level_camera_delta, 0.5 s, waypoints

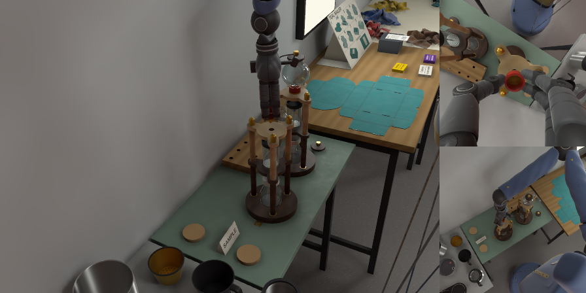R 110 613 1081, 5 100 -3, -10 -3 -99, 29, tips 0 -25 176, 15 25 178, -15 29 176. Base. Camera 946, -4 56 83, 100 7 0

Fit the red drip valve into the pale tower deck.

R501510499500500499485t500510497i500489497m500495499 B500500500
